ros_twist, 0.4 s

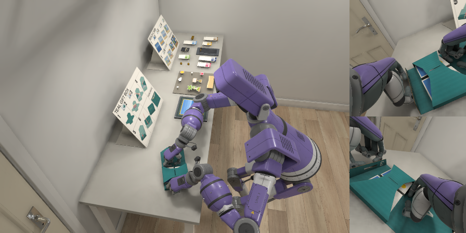R 507 66 -6, -4 12 -99, 92 40 1, 3, tips 18 34 103, 19 60 105, 7 44 72, -10 40 64. L 474 212 17, 7 -13 -99, -97 -23 -4, 10, tips 17 -29 107, 17 -65 108, 7 -43 74, -10 -40 66. Base. Camera 398 848 1163, 8 -70 -71, -100 -6 -4

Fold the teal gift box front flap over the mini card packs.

right_twist: {linear: {x: 0.000, y: 0.000, z: 0.000}, angular: {x: 0.00, y: 0.00, z: 0.00}}
right_gripper: {position: 0.008}
right_thumb: {thumb_x: 0.000, thumb_y: 0.000, thumb_z: 0.000}
right_index: {index_x: 0.000, index_y: 0.000, index_z: 0.000}
right_middle: {middle_x: 0.000, middle_y: 0.000, middle_z: 0.000}
right_ring: {ring_x: 0.000, ring_y: 0.000, ring_z: 0.000}
left_twist: {linear: {x: 0.004, y: 0.000, z: -0.004}, angular: {x: -0.06, y: 0.01, z: 0.00}}
left_gripper: {position: 0.010}
left_thumb: {thumb_x: 0.001, thumb_y: 0.001, thumb_z: -0.003}
left_index: {index_x: 0.000, index_y: 0.000, index_z: 0.000}
left_middle: {middle_x: 0.000, middle_y: 0.000, middle_z: 0.000}
left_ring: {ring_x: 0.000, ring_y: 0.000, ring_z: 0.000}
cmd_vel: {linear: {x: 0.000, y: 0.000}, angular: {z: 0.000}}
